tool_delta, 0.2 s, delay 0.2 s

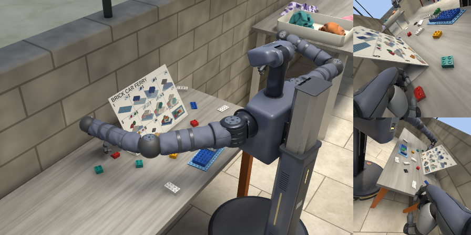R 491 1014 1866, 0 100 0, -84 0 -55, 21, tips 17 22 106, 17 72 108, 7 44 74, -10 40 66, -21 39 60. L -285 1137 1368, 1 100 1, -68 2 -74, 22, tips 16 -21 106, 17 -72 107, 6 -43 74, -9 -40 66, -21 -39 60. Base. Camera 1177, 0 57 82, 100 0 0

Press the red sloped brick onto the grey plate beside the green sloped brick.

R500500500t500500500i500500500m500500500r500500500l500500500 L499500518500500500501t500500500i499500500m500500500r500500500l500500500 B500500500
